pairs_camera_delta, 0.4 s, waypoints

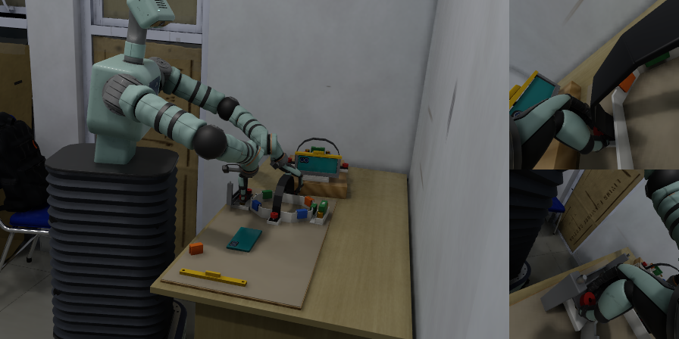R -41 90 1793, -6 95 30, -4 -30 95, 21, tips 12 21 105, 18 54 105, 3 54 106. L 135 82 1893, -7 95 30, -96 2 -27, 21, tips 12 -22 105, 18 -55 106, 4 -55 105. Base. Camera 685, 6 -95 -30

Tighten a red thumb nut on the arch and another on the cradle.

R: position x=+0 y=-1 z=+1 rotation rx=+0.0 ry=+0.5 rz=+0.2 grip=-16 thumb thumb_x=+1 thumb_y=+5 thumb_z=-2 index index_x=+0 index_y=-5 index_z=-1 middle middle_x=+0 middle_y=-7 middle_z=+0 | L: position x=+1 y=+0 z=+0 rotation rx=-0.1 ry=+1.0 rz=+0.1 grip=-4 thumb thumb_x=+0 thumb_y=+1 thumb_z=+0 index index_x=+0 index_y=+2 index_z=+0 middle middle_x=+0 middle_y=+7 middle_z=+0 | base forward=+0 left=+0 turn_left=+0.0
